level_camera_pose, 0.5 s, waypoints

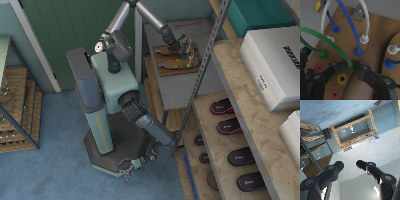R -138 1676 503, -94 7 -33, 30 -30 -91, 22, tips 0 -21 145, 23 103 129, 0 19 147, -23 103 129. L 267 1254 1242, 44 82 37, 49 12 -86, 5, tips 0 13 144, 23 -77 145, 0 -10 145, -23 -78 145. Base. Camera 2089, 4 84 54, 100 -4 0
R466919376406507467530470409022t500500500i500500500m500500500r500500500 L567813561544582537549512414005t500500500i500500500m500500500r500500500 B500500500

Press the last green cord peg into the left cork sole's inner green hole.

Rt500501500 L567815561543582537550512414000t500468480i500499500m500547460
